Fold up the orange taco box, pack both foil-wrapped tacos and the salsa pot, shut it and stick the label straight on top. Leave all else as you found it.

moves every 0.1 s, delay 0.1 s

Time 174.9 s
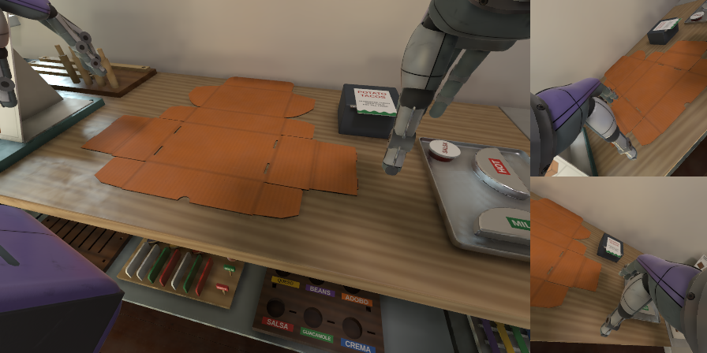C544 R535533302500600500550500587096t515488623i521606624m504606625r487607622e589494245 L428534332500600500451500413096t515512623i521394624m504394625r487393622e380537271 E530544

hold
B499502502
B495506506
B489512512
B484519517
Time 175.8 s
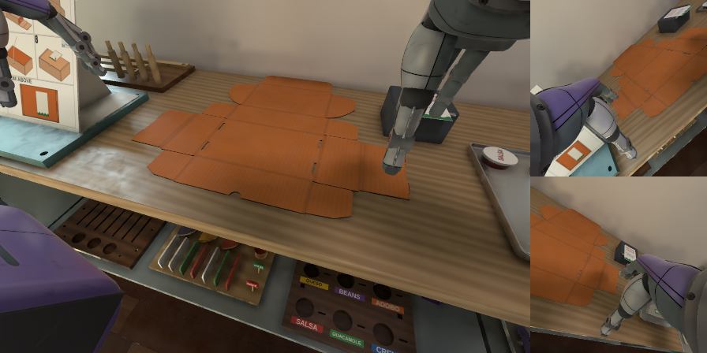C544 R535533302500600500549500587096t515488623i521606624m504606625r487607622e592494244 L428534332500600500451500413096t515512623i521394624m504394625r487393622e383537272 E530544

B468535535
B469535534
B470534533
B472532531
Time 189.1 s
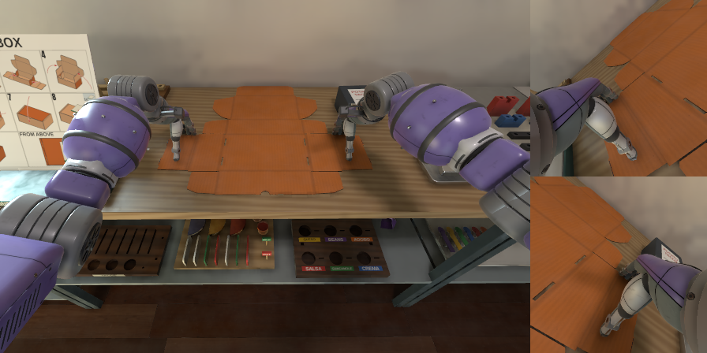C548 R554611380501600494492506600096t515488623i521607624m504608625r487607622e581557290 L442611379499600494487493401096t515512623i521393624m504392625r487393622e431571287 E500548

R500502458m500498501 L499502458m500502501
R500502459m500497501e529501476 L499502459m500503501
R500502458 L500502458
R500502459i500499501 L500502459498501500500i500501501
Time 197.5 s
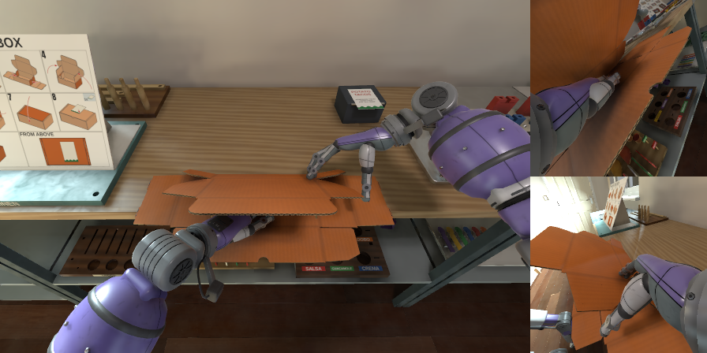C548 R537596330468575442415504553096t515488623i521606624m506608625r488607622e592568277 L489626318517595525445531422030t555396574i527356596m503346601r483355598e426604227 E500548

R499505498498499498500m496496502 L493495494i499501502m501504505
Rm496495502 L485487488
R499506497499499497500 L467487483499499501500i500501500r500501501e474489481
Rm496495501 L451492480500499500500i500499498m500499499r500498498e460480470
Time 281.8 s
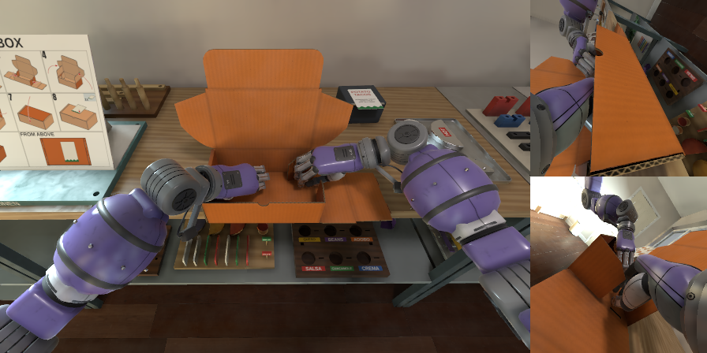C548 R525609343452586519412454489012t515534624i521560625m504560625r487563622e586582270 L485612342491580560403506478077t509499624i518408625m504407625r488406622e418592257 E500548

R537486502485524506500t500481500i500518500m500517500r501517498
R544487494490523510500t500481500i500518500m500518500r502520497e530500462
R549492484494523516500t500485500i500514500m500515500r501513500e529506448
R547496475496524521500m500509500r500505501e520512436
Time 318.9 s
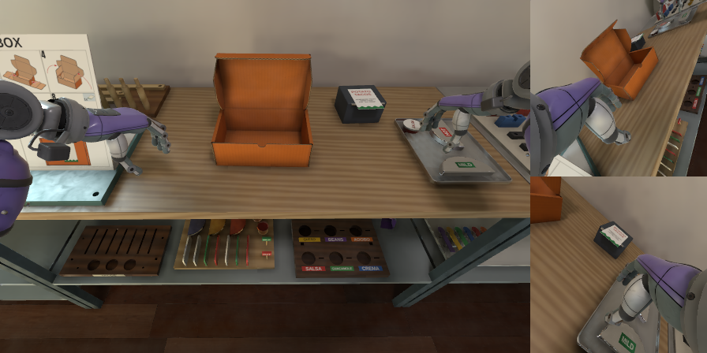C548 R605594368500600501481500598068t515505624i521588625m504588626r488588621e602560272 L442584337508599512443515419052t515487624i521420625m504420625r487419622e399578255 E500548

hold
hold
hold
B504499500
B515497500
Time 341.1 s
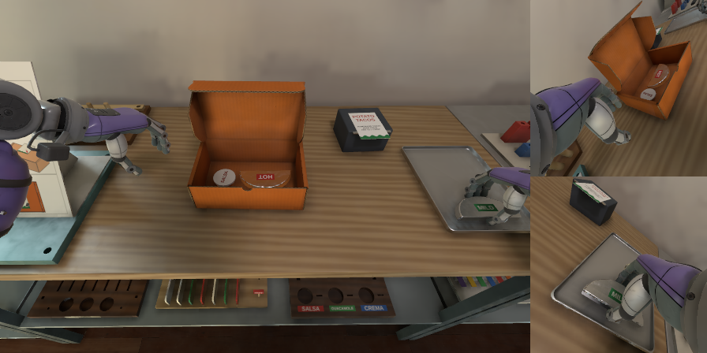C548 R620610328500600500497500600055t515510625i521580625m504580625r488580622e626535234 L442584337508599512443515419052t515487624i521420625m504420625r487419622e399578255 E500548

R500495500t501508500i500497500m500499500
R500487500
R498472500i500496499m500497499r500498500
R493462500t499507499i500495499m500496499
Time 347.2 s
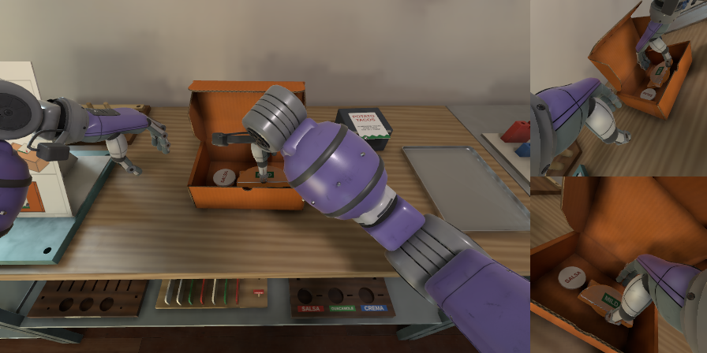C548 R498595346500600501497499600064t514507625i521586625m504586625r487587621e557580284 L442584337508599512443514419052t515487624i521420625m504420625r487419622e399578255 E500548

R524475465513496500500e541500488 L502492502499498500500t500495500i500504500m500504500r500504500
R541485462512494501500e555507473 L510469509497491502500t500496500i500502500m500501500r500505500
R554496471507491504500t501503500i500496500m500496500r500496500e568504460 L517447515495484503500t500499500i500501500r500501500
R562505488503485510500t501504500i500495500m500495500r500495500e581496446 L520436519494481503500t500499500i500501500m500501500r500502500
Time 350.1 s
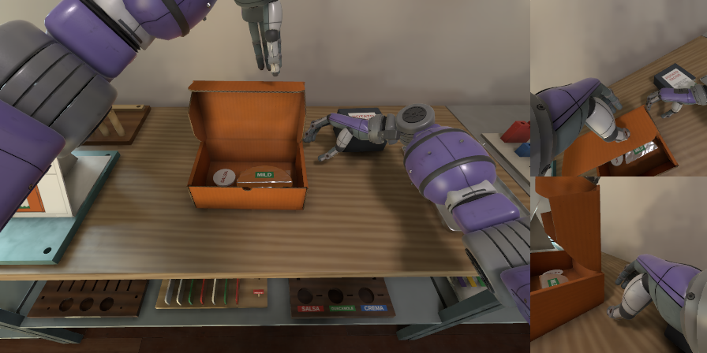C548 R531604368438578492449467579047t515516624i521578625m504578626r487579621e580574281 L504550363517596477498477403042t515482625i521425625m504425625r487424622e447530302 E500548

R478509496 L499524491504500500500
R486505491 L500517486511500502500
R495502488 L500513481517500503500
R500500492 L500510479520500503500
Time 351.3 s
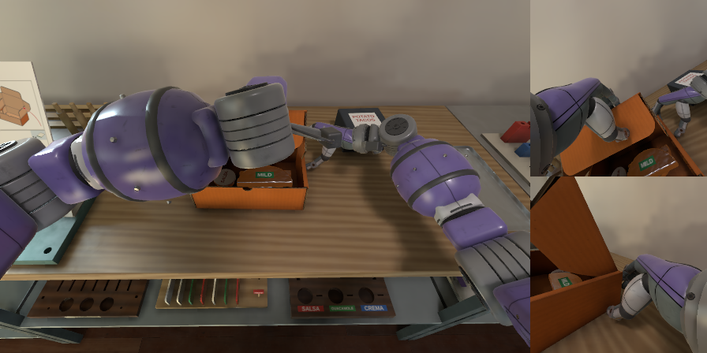C548 R523607364438578492448467579047t515516624i521578625m504578626r487579621e579579278 L504568344504587549499549413041t515481624i521425625m504424625r487424622e428555294 E500548

L500521484523498502500e499519491
L500522485523499501500t500501500e499519491
L500525485522500500500e500521490
L500526488515500500500m501501500e501519490
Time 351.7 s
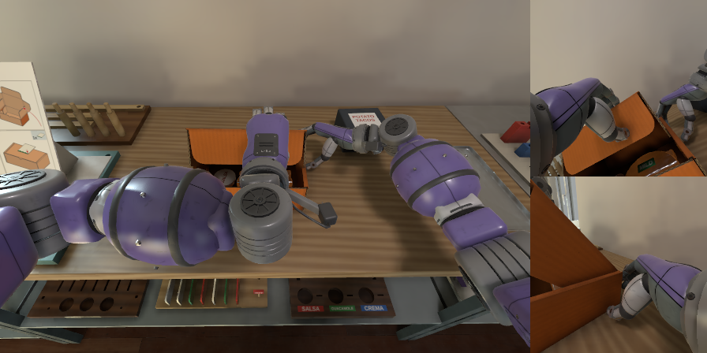C548 R523607364438578492448467579047t515516624i521578625m504578626r487579621e579578278 L504575337502567575499575433041t515481624i521424625m504424625r487424622e427563290 E500548

L499524491i500501500e501514492
L500519497493499501500t500501500m500502500e500506496
L500515501482499501500
L500509504477500501500t500501500
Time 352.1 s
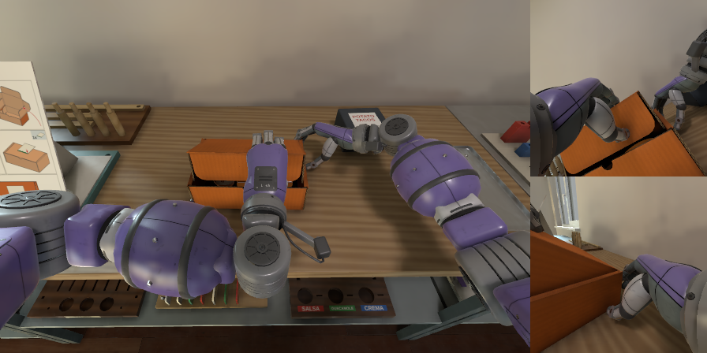C548 R523607364439578492448467579047t515516624i521578625m504578626r487579621e579579278 L504584334501565576499576435043t515482624i521424626m504425625r487424622e427569287 E500548

L500507504477500501500i500502500e499492505
L500505504477500501500t501498500e501490507
L500505503477500501500t501501500i500498500m500498500r500497500e502492506
L500507496479500500500t501503500i500495500m500495500r500495500e502496503
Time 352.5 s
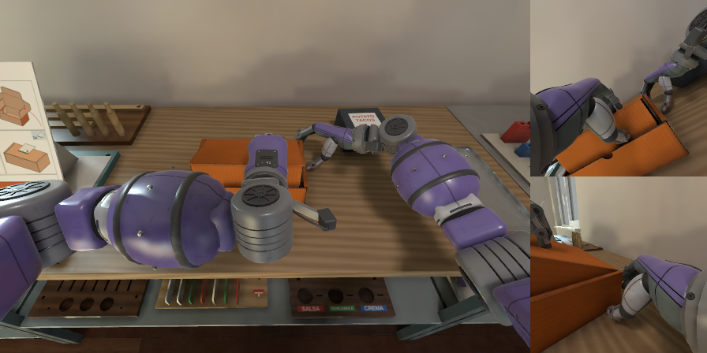C548 R523607364438578492448467579047t515516624i521578625m504578626r487579621e579579278 L504587334501586550499550414044t515485625i521425626m504425625r487424622e427566289 E500548

L500508489483500500500i500494500m500494500
L500510485490500500500i500495500m500496500
R501500501t500497500i500503500m500502500r500502500 L499511484495500500500t499500500
R507497506t500496500i500504500m500504500r500503500 L499513485i500499499
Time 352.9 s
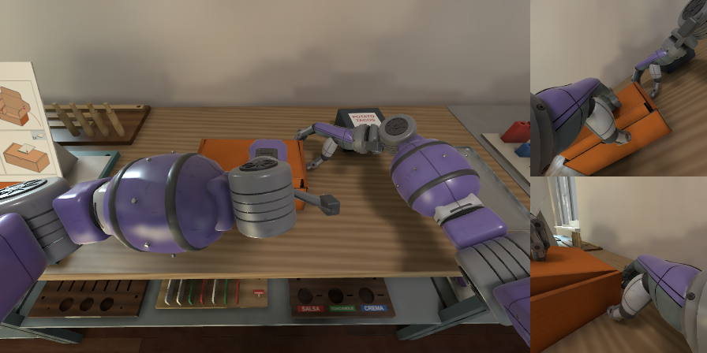C548 R523607364438578492448467579047t515516624i521578625m504578626r487579621e579579278 L504591329501595532499532405055t515487625i521418626m504416626r487419622e428566289 E500548

R515493510m500503500r500503500 L499513489i500501500m500503499
R530488505501501500500 L500513494m500504499
R542484496502504499500t500504500i500497500m500496500r500497500 L500512498m500504499
R545483488508511496500t500510500i500491500m500491500r500491500e541504467 L501508499i500501500m500504500
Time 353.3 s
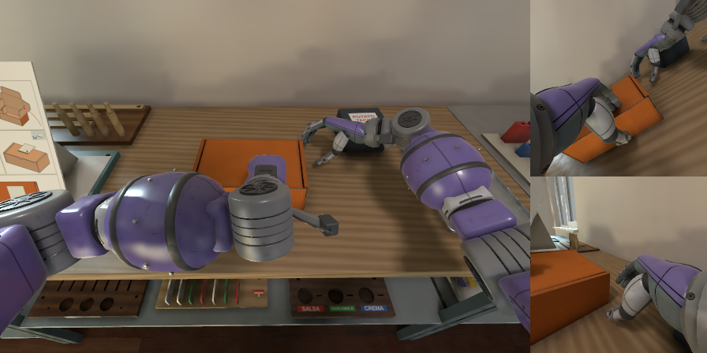C548 R532603366438579493449467579054t515513624i521581625m504581626r487581621e580576279 L504596325501595531499531405054t515487625i521419625m504417625r487419622e428569287 E500548

R540485483514517493500t500513500i500488500m500488500r500488500 L500504499
R534488480518521492500t500511500i500488500m500487500r500488500 L500493501497501501500i500502500m501505501e501493505
R532488480519524491500t500501500i500499500m500499500r500494500 L499480503494501501500t500498500m500503501r500503500e500486509
R527488480519523492500t500505499i500497499m500498499r500495500e526505447 L490472509493506502500t500492500i500507500m500506500r500508500e488479507
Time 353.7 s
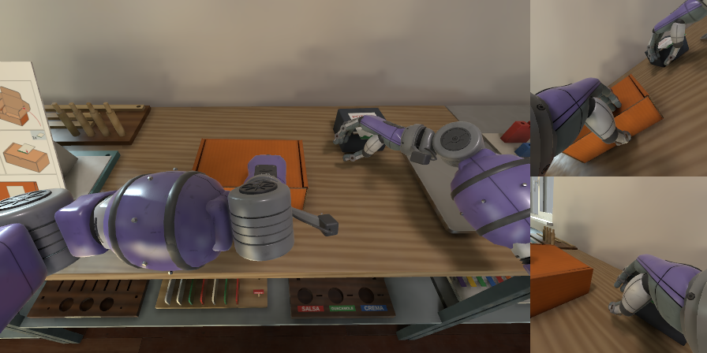C548 R549597361449583525466454582028t515525625i521568626m504567626r487568621e598578261 L503594325500595530498530405052t515487625i521420625m504420625r487419622e428569287 E500548

R525487481520522492500t500502500i500496500m500497500e507517450 L478473514492513504500t500488500i500512500m500509500r500512500e471474501
R524489481520522492500t500504500i500495500m500495500e483535452 L465480521491519507500t500489500i500512500m500512500r500513500e455470493
R526489483520523492500t500503500i500497500 L457485526490525508500t500497500i500504500m500505500r500504499
R527497491518523492500t500504499m500499499 L453488528489527508500t501495499i500503499m500502499r500504499
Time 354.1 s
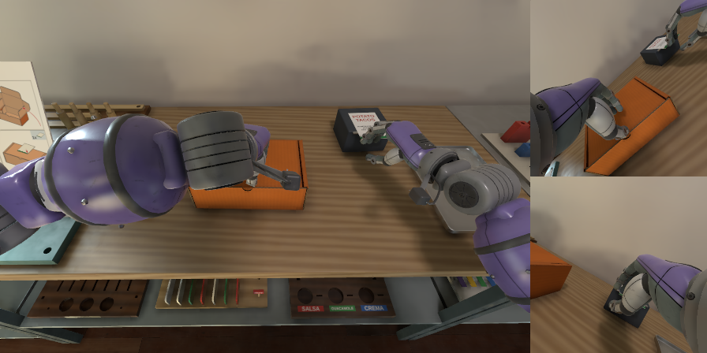C548 R561592354473574561486434574022t515528624i521565625m504565626r487565621e602585240 L493584331498598518476517404030t515476625i521431625m504430626r487432622e417559288 E500548

R524506502515520493500t500501500 L453488527489527508500t500498500i500504500m500504500
R515515514509513495500t500501500i500499500m500499500 L452489528489528509500t500496500i500504500
R505519522503506498500t500505499i500497499m500498500 L454490527490528508500
R500515518 L453489529490528508500t500495499i500502499m500501499
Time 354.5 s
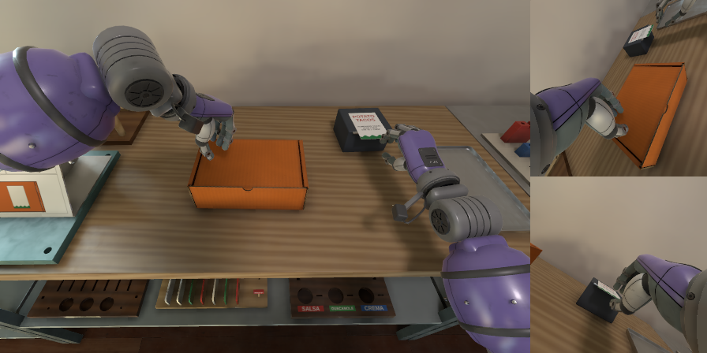C548 R570593357494563578496422563019t515530624i521564625m504564625r487565621e584599232 L473580342490599505440497420023t515473624i521435625m504434625r487434621e402547282 E500548

Rt500499500i500501500m500501500 L455490527490528508500t500499500i500501500m500501500
Rt500496501i500502501 L470493517493520506500
R500501500 L487496507
Li500499500
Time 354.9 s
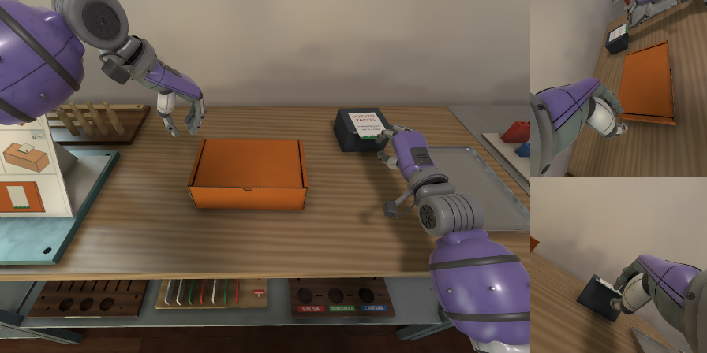C548 R570596360495563578496422563018t515531624i521564625m504564625r487565621e581600235 L457576351482598497418483445020t515471624i521436625m504435625r487435621e402541283 E500548

hold
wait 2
L500501499
R499500500
hold
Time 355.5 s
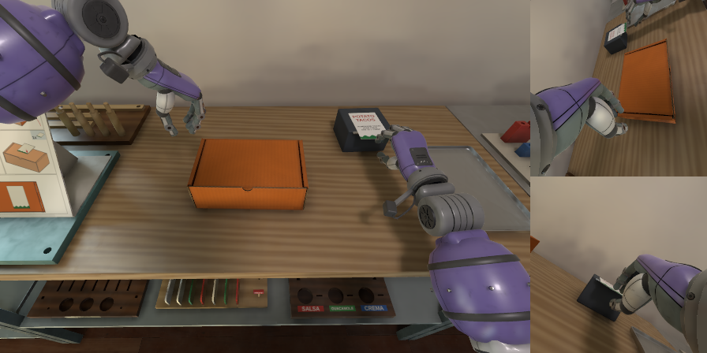C548 R570596360495563578496422563020t515530624i521564625m504564625r487565621e581600235 L457576351481598498419483445021t515471624i521435625m504435625r487435621e402541283 E500548

hold
hold
R500500510
R499500520
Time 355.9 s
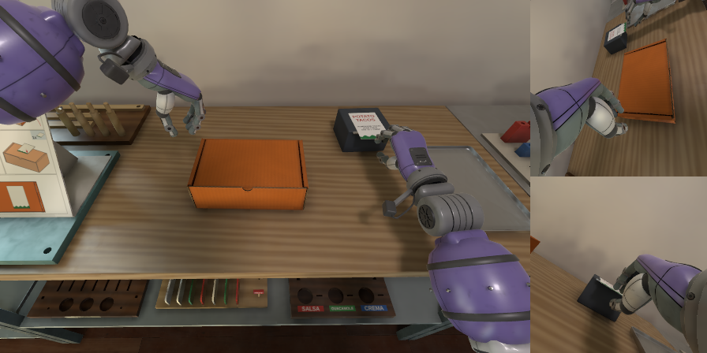C548 R569596360495563578496422563020t515530624i521564625m504564625r487565621e580601235 L457576351481598498419483445021t515471624i521435625m504435625r487435621e402541283 E500548

R499500524
R498500522t500502500i500498500m500498500r500497500
R499499517t500505500i500495500m500496500r500495500
R499499511m500496500r500495500
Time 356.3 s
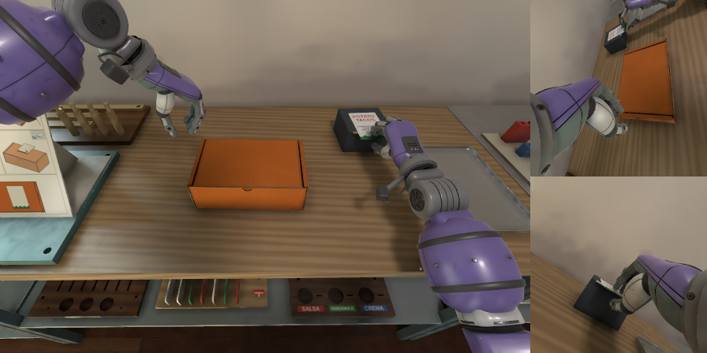C548 R569596370495563578496422563018t515531624i521563625m504564625r487563622e580599244 L457576351481598498419483445021t515471624i521435625m504435625r487435621e402541283 E500548

R500500506t500504500i500495500m500495500r500495500
Rt500504500i500495500m500495500r500495500
Rt500504500i500495500m500495500r500495500
Rt500504500i500499500m500501500r500495500
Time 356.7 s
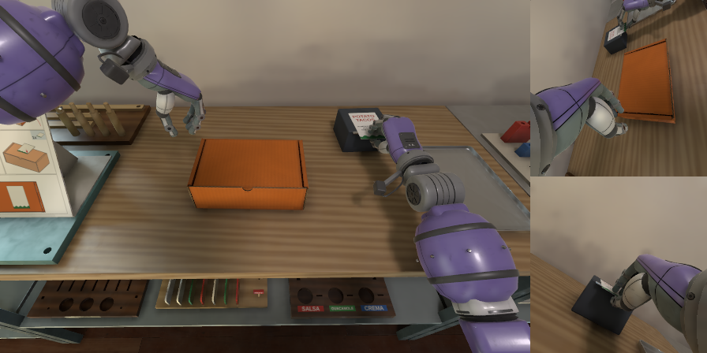C548 R569596372495563578496422563008t515535624i521558626m504558626r487557622e579598247 L457576351481598498419483445021t515471624i521435625m504435625r487435621e402541283 E500548

Rt500505500m500501500r500495500
Rt500503499i499496499m500498499r500496500e507497500
Rt501508497i499493498m500496499r501498499e514493500
Rr501497499e516491501
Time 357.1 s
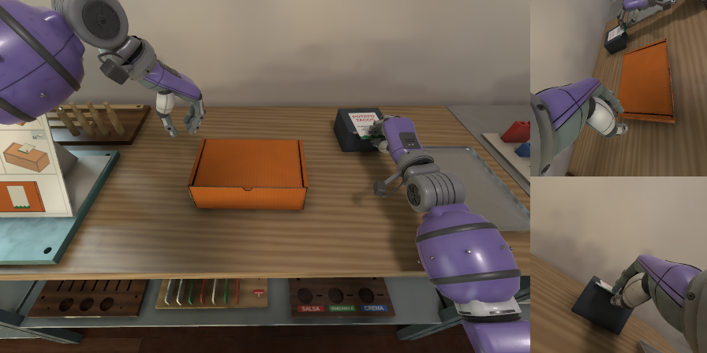C548 R569596372496563578496422563006t515536625i521557626m504558625r487554622e580598247 L457576351481598498419483445021t515471624i521435625m504435625r487435621e402541283 E500548

Rm500497499e515491501
Ri500494498e515491501
Rt500506498m500496499r500497499e515491501
Rt500507498i500493498e515491502
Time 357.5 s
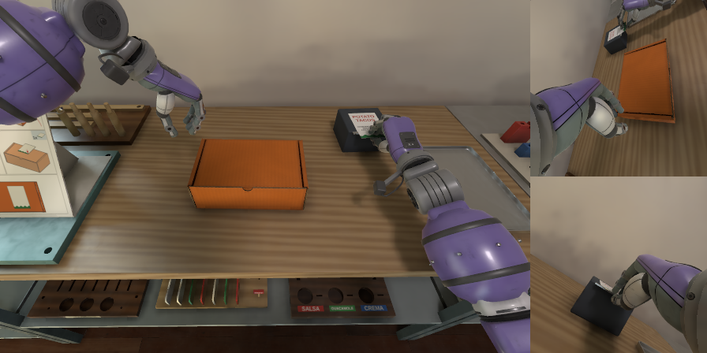C548 R569596372496562578496422562002t515539624i521555626m504557625r488553622e586595247 L457576351481598498419483445021t515471624i521435625m504435625r487435621e402541283 E500548

Rt500508498
Rt501509497i499492497m500496498
Rr501497499
hold
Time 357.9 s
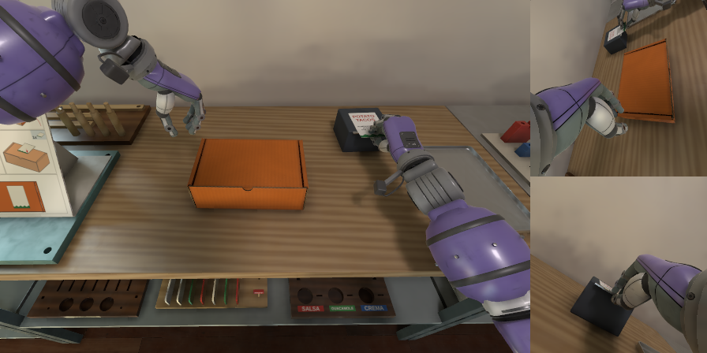C548 R569595372495562578496422562001t515539624i521555626m504556625r487553622e590592247 L457576351481598498419483445021t515471624i521435625m504435625r487435621e402541283 E500548

hold
hold
R500503500
R500497500
R500491500
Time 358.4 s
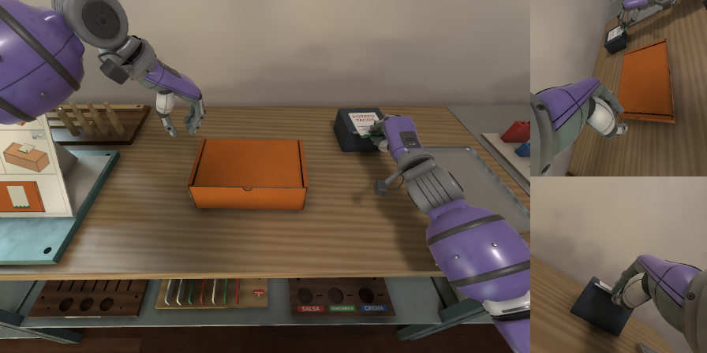C548 R569595372495562578496422562001t515540623i521555625m504556625r488553622e590592247 L457576351481598498419483445021t515471624i521435625m504435625r487435621e402541283 E500548

R500484499500500500500t500506498r500497498
R500480497501500500500
R500479495502500500500
R500479494503500501500t500506498r500501501
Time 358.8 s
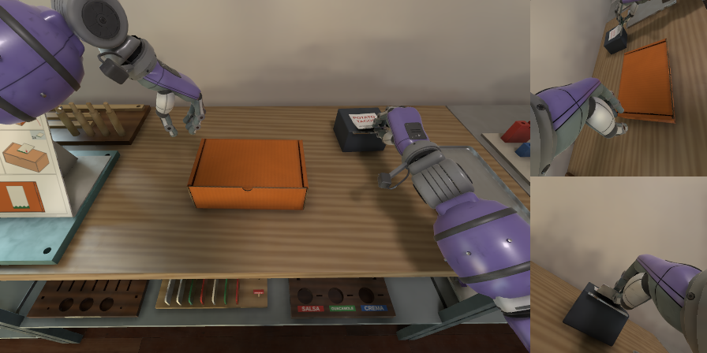C548 R569588371496562578496421562000t515541623i520552625m504554624r488550620e593590248 L457576351481598498419483445021t515471624i521435625m504435625r487435621e402541283 E500548

R501477493504500501500m501498499e508495496
R500475491505500500500
R498474486505500500500
R494476483505500500500
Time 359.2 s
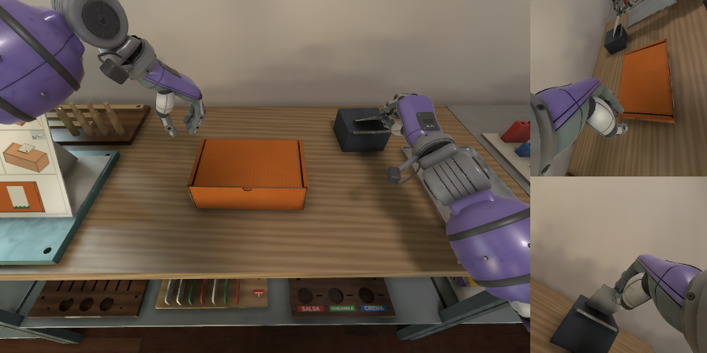C548 R569578368495557582497418557000t515541623i520552625m505554624r488551621e596588246 L457576351481598498419483445021t515471624i521435625m504435625r487435621e402541283 E500548

R481482483504500500500
R467489485503501500500
R459495487503501500500
R457498488502501500500
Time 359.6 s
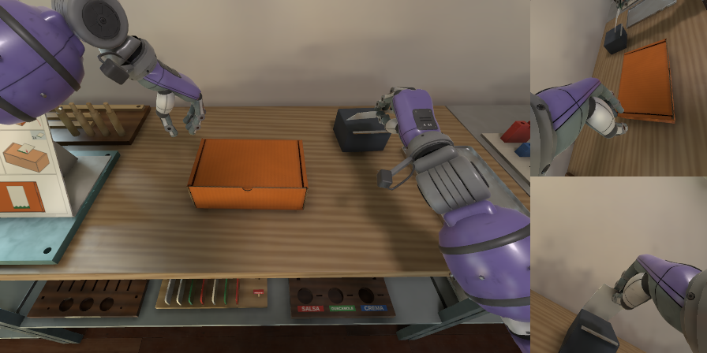C548 R559571361496553585497415553000t515541623i520552625m505554624r488551621e592592243 L457576351481598498419483445021t515471624i521435625m504435625r487435621e402541283 E500548

R456501488501501500500
R456501489501501500500
R456501489501501500500e461515499
R456500489501501500500e461513498
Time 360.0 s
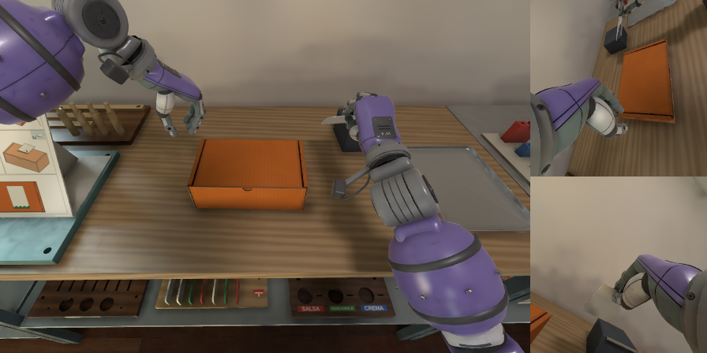C548 R541571356497551586498414551000t515541623i520552625m505554624r488551621e577601243 L457576351481598498419483445021t515471624i521435625m504435625r487435621e402541283 E500548

R456500488501501500500e461511497
R456500489502501500500e470507500
R456500489502501500500e482502506
R456501489501501500500e490499512
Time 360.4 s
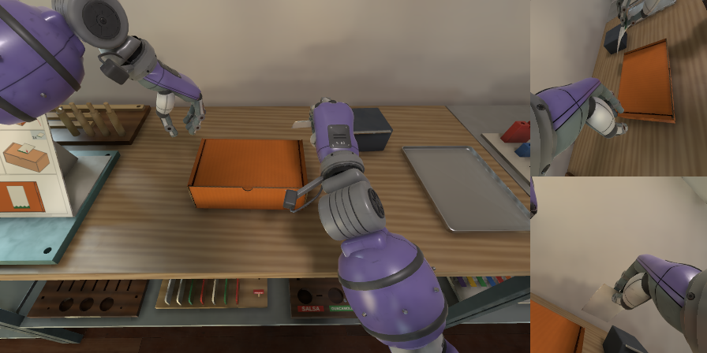C548 R525571352499549587499413549000t515541623i520552625m505554624r488551621e561605242 L457576351481598498419483445021t515471624i521435625m504435625r487435621e402541283 E500548

R457501489501501500500e493496516
R455501488501501500500e492495520
R455500488501501500500t500505499m500497499r500499500e489494522
R460501490501501500500e482496515
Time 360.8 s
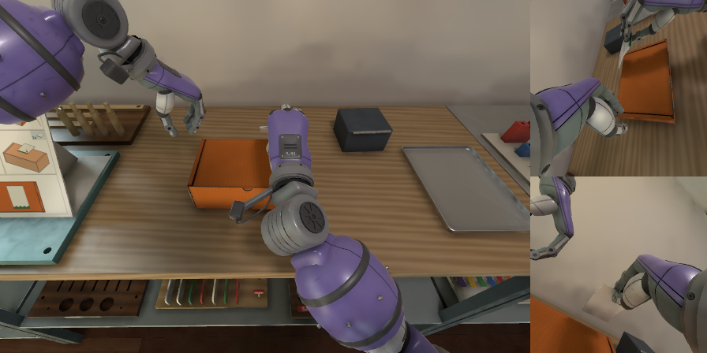C548 R504571346501547588500412547000t515541623i520552625m505554624r488551621e557604248 L457576351481598498419483445021t515471624i521435625m504435625r487435621e402540283 E500548

R474500493e484498507
R490500497
hold
hold
